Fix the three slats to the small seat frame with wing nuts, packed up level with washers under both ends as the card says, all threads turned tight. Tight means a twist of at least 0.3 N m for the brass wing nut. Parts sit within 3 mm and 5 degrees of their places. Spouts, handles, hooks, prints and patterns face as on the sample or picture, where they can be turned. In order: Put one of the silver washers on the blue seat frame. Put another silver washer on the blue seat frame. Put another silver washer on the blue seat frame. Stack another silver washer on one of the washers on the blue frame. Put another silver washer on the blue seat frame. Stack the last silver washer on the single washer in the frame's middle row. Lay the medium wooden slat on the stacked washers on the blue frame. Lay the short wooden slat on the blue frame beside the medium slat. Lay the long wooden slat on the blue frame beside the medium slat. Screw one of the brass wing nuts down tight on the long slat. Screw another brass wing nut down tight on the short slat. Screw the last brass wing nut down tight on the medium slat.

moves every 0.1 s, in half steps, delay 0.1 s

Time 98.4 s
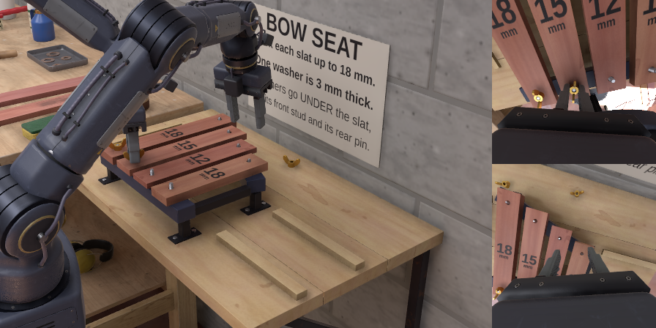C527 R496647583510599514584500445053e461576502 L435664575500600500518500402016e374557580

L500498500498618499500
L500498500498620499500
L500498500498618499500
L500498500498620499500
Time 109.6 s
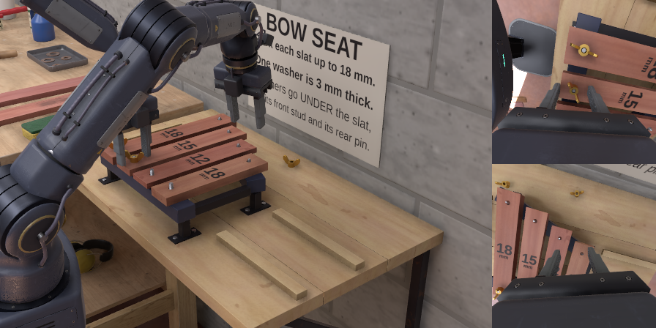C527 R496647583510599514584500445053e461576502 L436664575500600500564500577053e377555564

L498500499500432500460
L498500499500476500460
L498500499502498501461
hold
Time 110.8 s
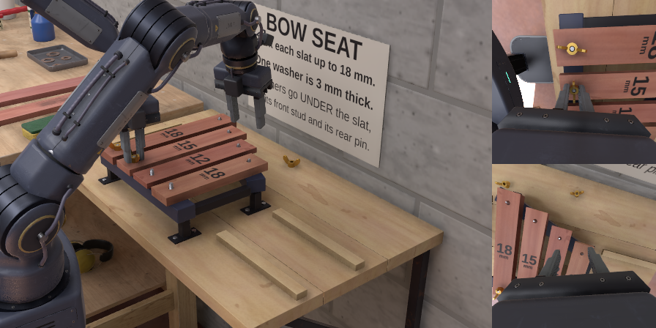C527 R496647583510599514584500445053e461576502 L436664575500600500592500539017e377555566

L498498499500616500500
L498498499500618500500
L498498499500620500500
L498498499500624500500
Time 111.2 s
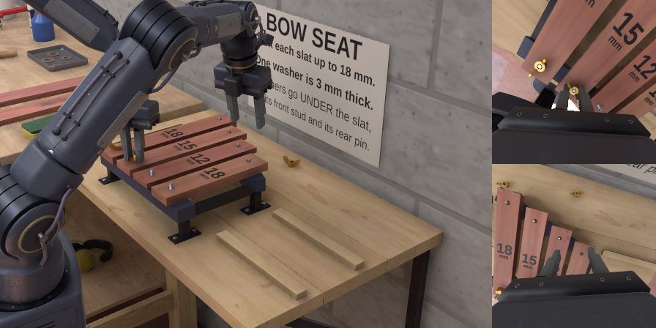C527 R496647583510599514584500445053e461576502 L436664575500600500590500456016e375556574

L498498499500624500500
L498498499500618500500
L498498499500580500500
L498498499500538500500
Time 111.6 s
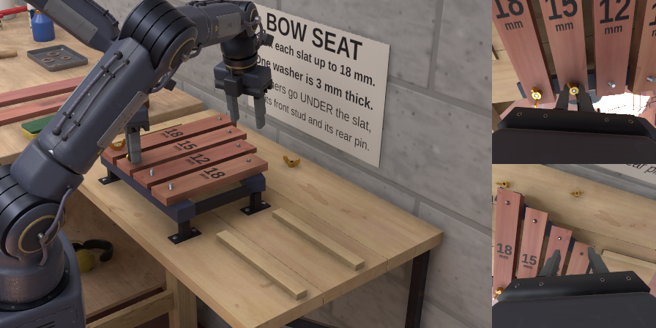C527 R496647583510599514584500445053e461576502 L436664575500600500534500406016e374557580

hold
hold
L498498499500516500516
hold
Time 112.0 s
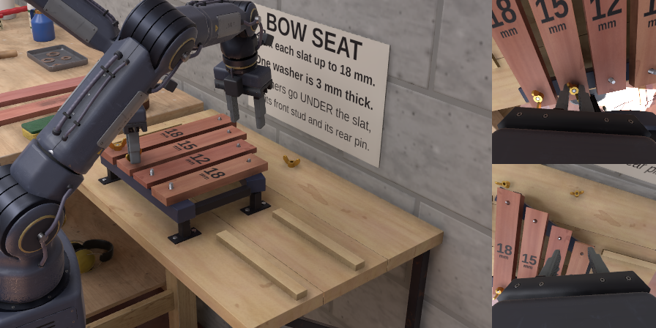C527 R496647583510599514584500445053e461576502 L436664575500600500530500405016e374557581

hold
hold
hold
hold
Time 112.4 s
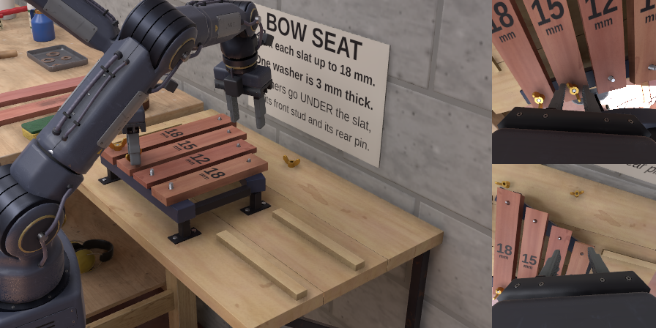C527 R496647583510599514584500445053e461576502 L436664575500600500525500403032e374557581

R501502503 L498492499
R508506511503500499500 L498478499
R519514524504500497500 L501462503500498500500
R534524537505500496500 L507448513500494500500
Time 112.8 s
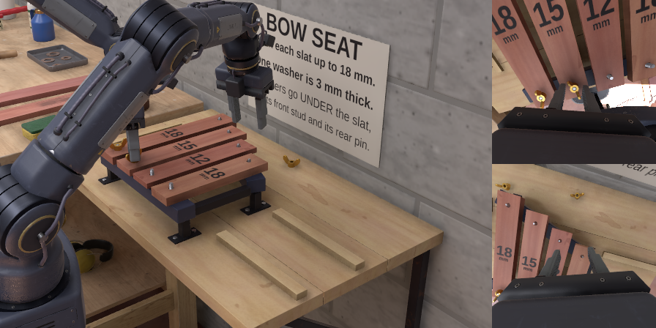C527 R497649585510598515584500445053e462577503 L436661576500600500524500403032e373557581

R545534552506500497500 L517454535500482500500
R553542561507500495500 L531476560500466500500
R553548561508500493500 L542496578502452501500
R553552561511500492500 L547500589502442501500
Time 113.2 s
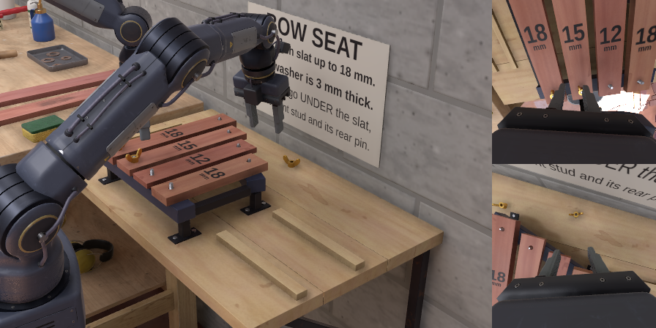C527 R508657596513597519584500445053e465587513 L441654585500600500542500409032e371557582

R551552557511500492500 L549498593500436500500
R545556552508500493500 L551498594501430498500
R534556542507500495500 L549500593501428498500
R524550527506500497500 L549500593500426500500
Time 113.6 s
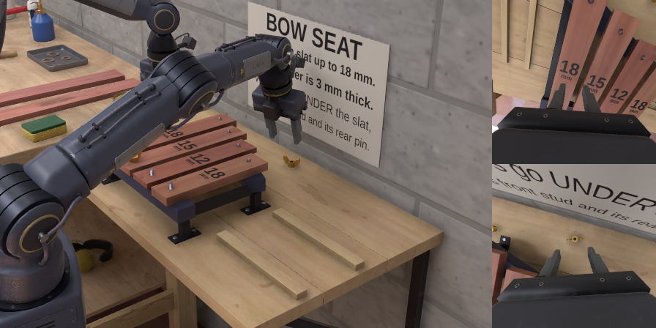C527 R518670609517595526584500445053e467604525 L453654606500600500581500441032e382561585

R515538515505500496500 L549498593500426500500
R506526506504500497500 L553498595501424498500
R500514500 L551500594501424498500
L550500596500426500500
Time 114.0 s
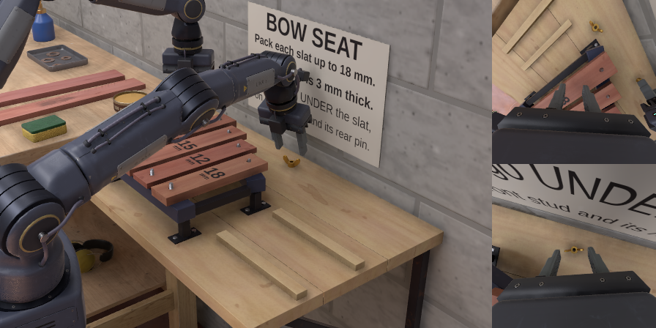C527 R521677612518594529584500445053e467614530 L464654627500600499600500494032e396571590

L548506590500430500500
L544518579503440499500
L537532570503444499500
L530560558501444498500
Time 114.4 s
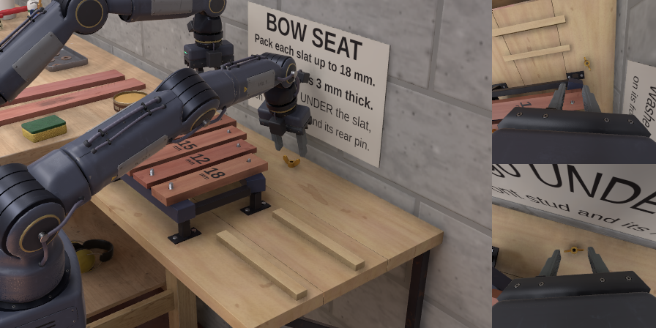C527 R521678612519594529584500445053e468614529 L474657646499600500590501543032e410589598

L523582545501450498500
L513578526501466498500
L506566510501482498500
L502542501
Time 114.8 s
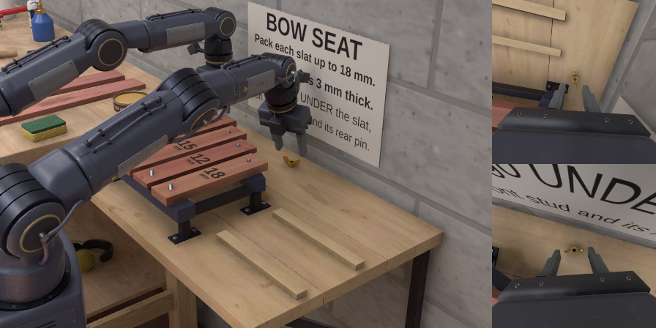C527 R521678612519594529584500445053e468613529 L479673655500600499572501569032e417611606

L499528497
R499498497
L496502498
hold
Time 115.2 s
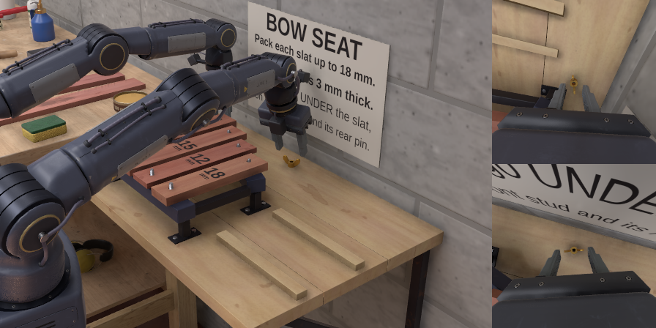C527 R521678612519594529584500445053e468614529 L479679655500600500572500570032e417614606

hold
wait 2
R497498496 L497498494
hold
R498498495 L496496495
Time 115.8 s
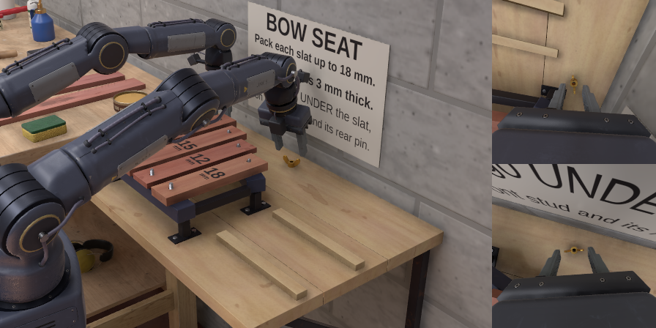C527 R521678612518594529584500445053e468614529 L479679655500600500572500570032e417613606

hold
hold
R496500498
R496510498
R497520501500498500500
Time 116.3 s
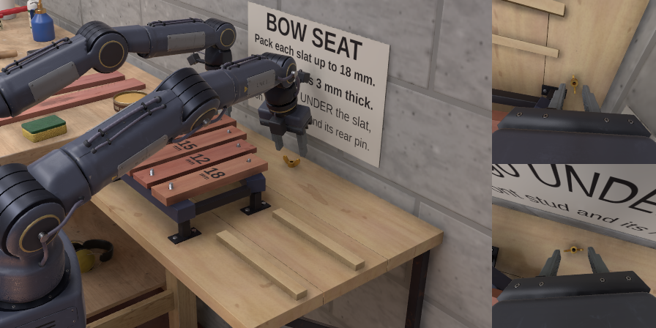C527 R521678612519594529584500445053e468613529 L479679655500600500572500570032e417612606

R498526499
R497528496
R497528496
R498522499
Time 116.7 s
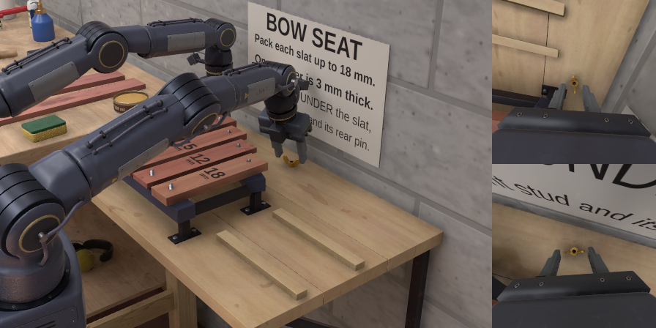C527 R521683612518594529584500446053e468616530 L479679655500600500572500570032e417612606

R498512499
R497506496
hold
R497500496500500500486
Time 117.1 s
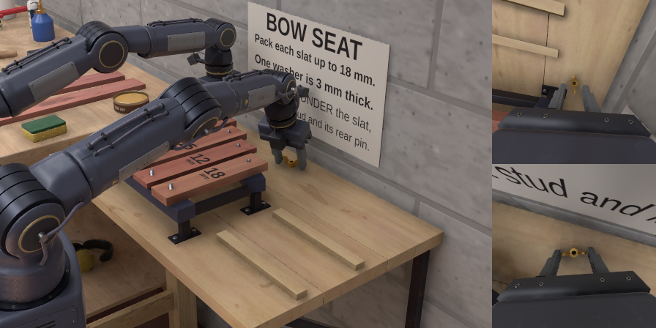C527 R521687612518594529584500446053e468618530 L479679655500600500572500570032e417612606

hold
hold
hold
hold
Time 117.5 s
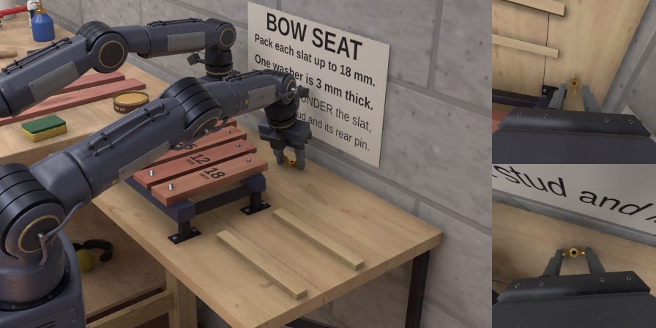C527 R521687612518594529584500446044e469618530 L479679655500600500572500570032e417612606

hold
R496500498500500500493
hold
R496500498500500500504
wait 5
R496486498
R495470497
R494440494
R491416488500498500500
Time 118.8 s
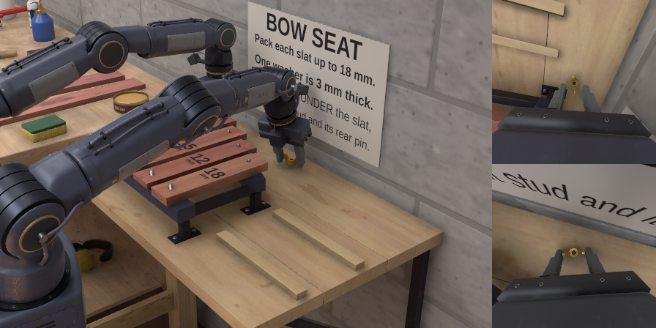C527 R521684612518594529584500446044e468616530 L479679655500600500572500570032e417612606

R479406480500488500500
R467410468500474500500
R458428461500452500500
R451452457500434500500e525462434
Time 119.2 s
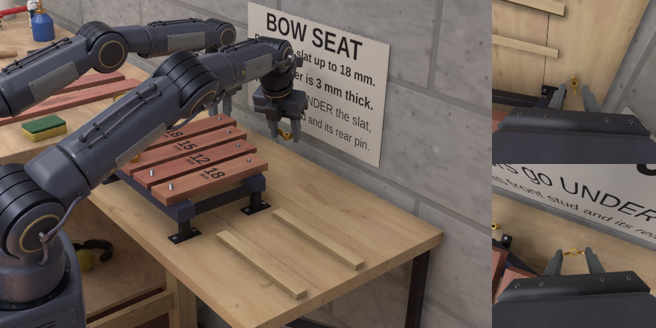C527 R517666608516594530589499455044e468602523 L479679655500600500572500570032e417612606

R448470453500426500500
R448482453499426502500
R446492452499426502500
R446498452500424500500
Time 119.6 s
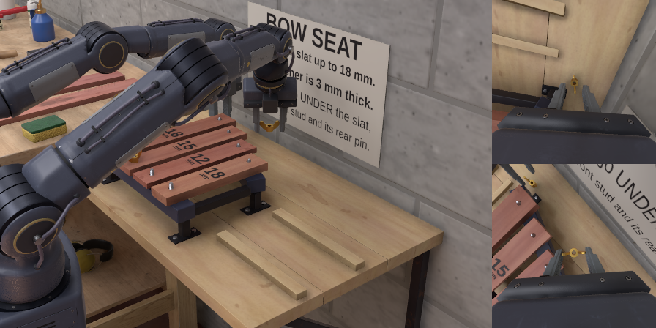C527 R506658599499594534600499506044e473594509 L479678655500600500572500570032e417613606

R450500454500426500500
R453500453499424502500
R453500453499424502500
R453500453500424500500
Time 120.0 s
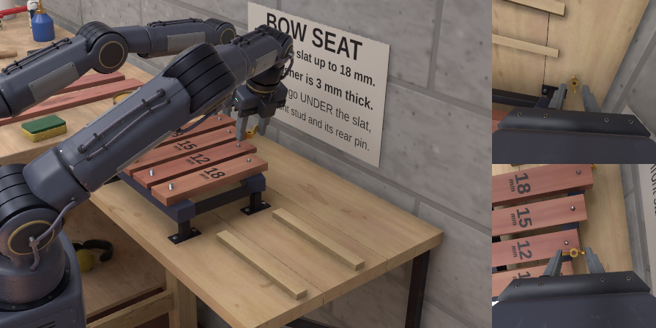C527 R495658589480594528581500559044e476594501 L479678655500600500572500570032e417613606

R455498453500424500500
R453498452500424500500
R456500451500424500500
R458498452500424500500e507510499
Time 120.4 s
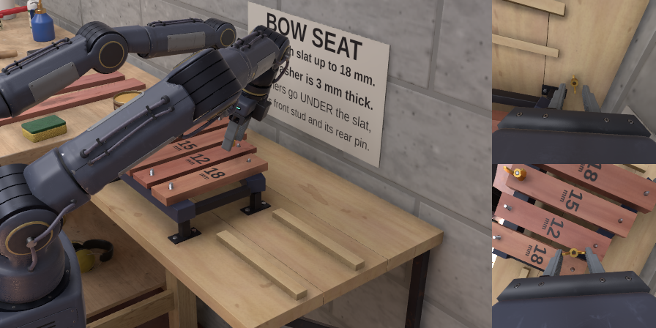C527 R486658579468594513536500593044e478595498 L479679655500600500572500570032e417613606

R458498452500424500500
R456500451498424499500
R458498452498426499500
R459498450500424500500
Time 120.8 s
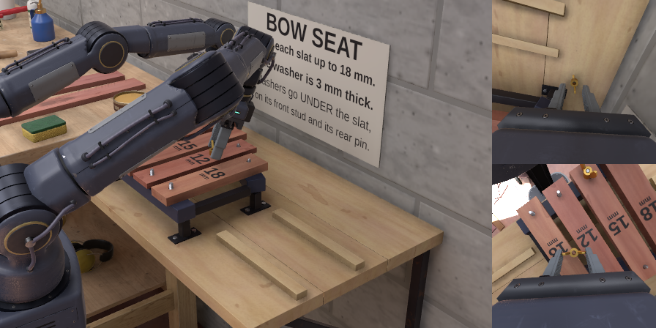C527 R477658569467594493480500598044e478595496 L479678655500600500572500570032e417613606

R458498447500424500500
R458500447500424500500
R457498449500426500500e500494488
R455498448499430502500
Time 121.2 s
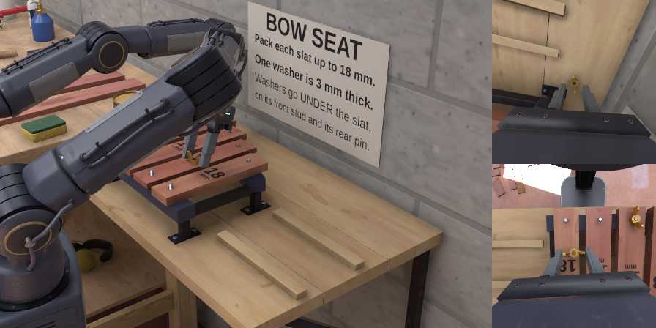C527 R468658558476594476429500571044e477592494 L479678655500600500572500570032e417613606

R460498453499440502500
R466498458500450500500
R475498470500466500500
R483500481500480500500
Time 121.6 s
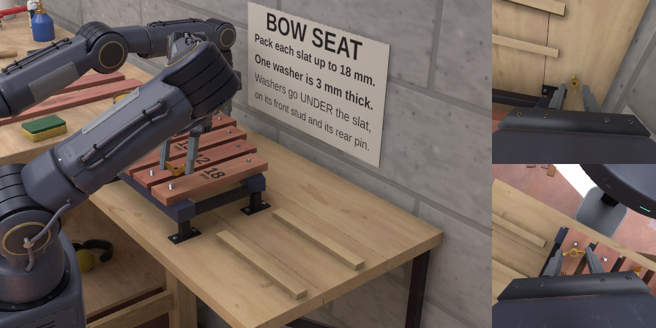C527 R460658548489594468405500532044e477590490 L479678655500600500572500570032e417613606

R492500493500492500500
R496498498
R498498499
R498498499500500500500
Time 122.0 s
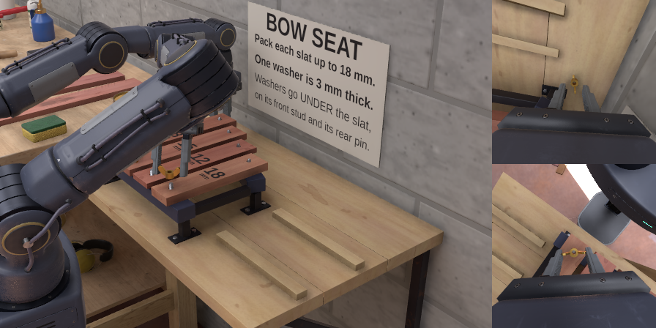C527 R457658546492594467403500523044e476589489 L479679655500600500572500570032e417613606

R498500499
R499506497
R501514498
R501514498
R498510499
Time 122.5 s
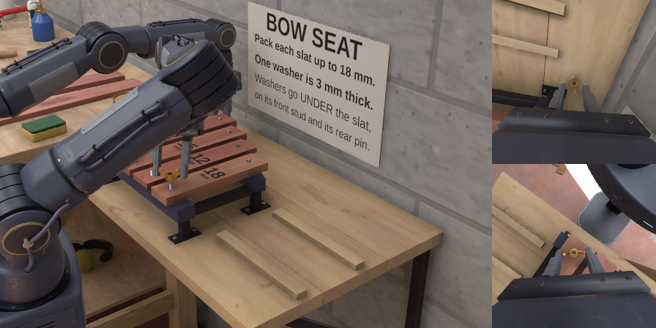C527 R458660546492594467403500522044e477589490 L479678655500600500572500570032e417613606

R498508499
R498508499
R498508499
R499508497
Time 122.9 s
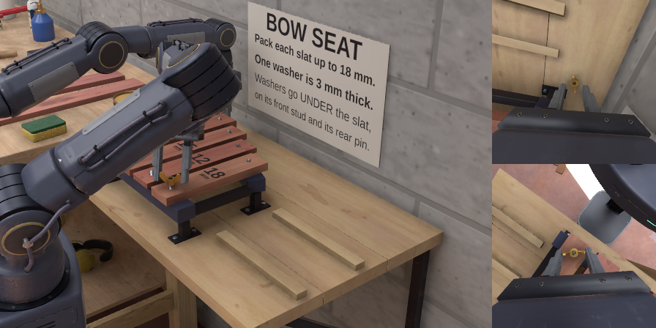C527 R458662546492594467403500522044e477590490 L479679655500600500572500570032e417613606

R499506497
R498504499
hold
hold
R497504496500544500500 L496500498500498500500
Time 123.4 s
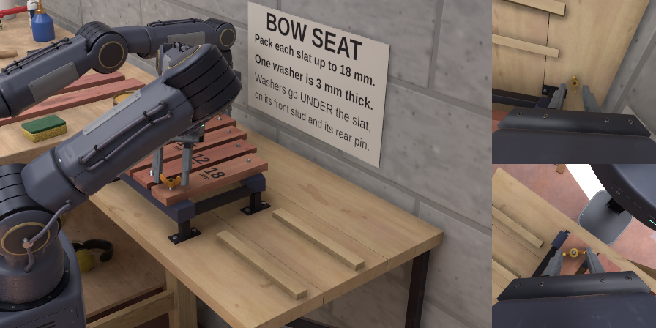C527 R458663546493594467403500523044e477591490 L479678655500600500572500570032e417613606

R497502496500590500500
R497502496500606500500e502490455
R499502497500608500500 L497496496
R497502496500610500500
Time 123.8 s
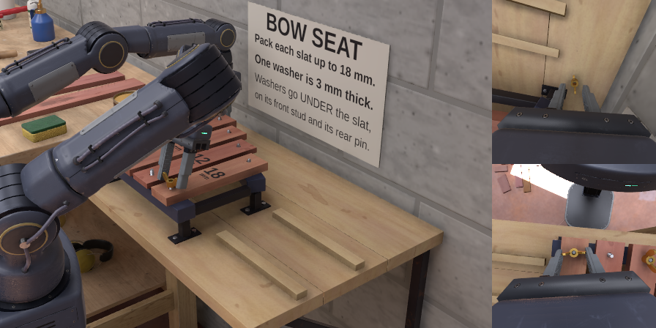C527 R458663546475594477434500575044e477589484 L479679655500600500571500570032e417613606

R497502496500610500500
R496502498500608500500
R496502498500610500500
R496502498500608500500
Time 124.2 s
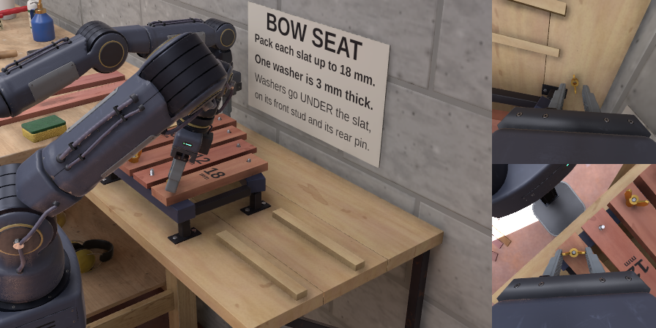C527 R458663545466594503511500599044e472581472 L479679654500600500571500570032e417612606

R496502498500608500500
R496502498500608500500
R496502498500606500500
R498502499500602500500
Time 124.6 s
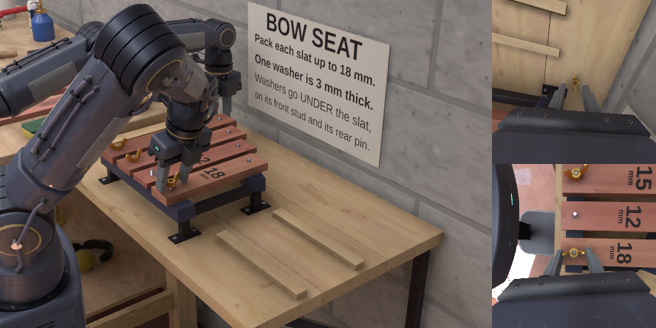C527 R458663545479594527579500561044e460570463 L479678654500600500571500570032e417613606

R498502499500602500500
R498502499500592500500
R498502499500584500500
R498502499500580500500
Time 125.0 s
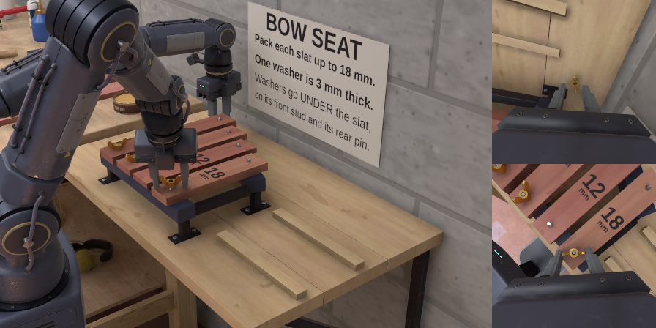C527 R458663545502594534600500493044e446561464 L479679654500600500571500570032e417613606

R498502499500582500500
R498502499500580500500e483490534
R498502499500584500500
R498502499499588502500
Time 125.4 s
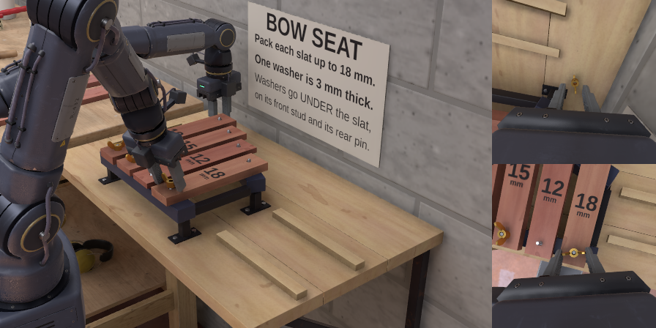C527 R458663545522594527578500438044e439557470 L479679654500600500571500570032e417613606

R498502499499594502500 L498498499
R498502499500598500500
R498502499500606500500
R498502499500610500500
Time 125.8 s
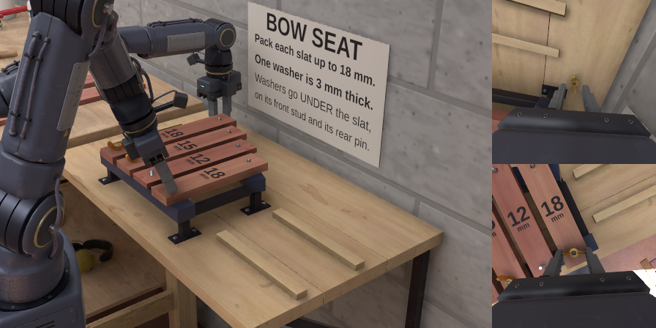C527 R458663545534594506517500402044e436556481 L479679655500600500571500570032e417613606

R498502499500600500500
R498502499500560500500
R498502499500520500500
hold
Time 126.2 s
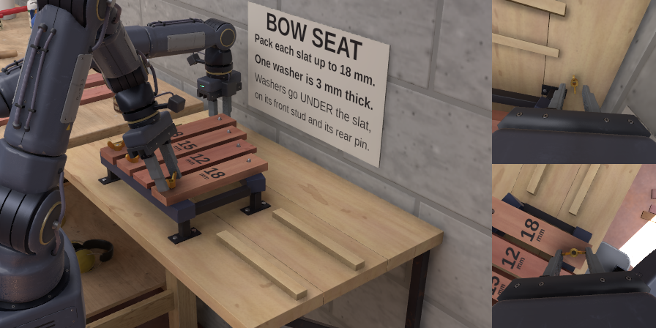C527 R458663545532594487461500408044e435557493 L479679655500600500571500570032e417613606

hold
R498502499500500500515
hold
hold
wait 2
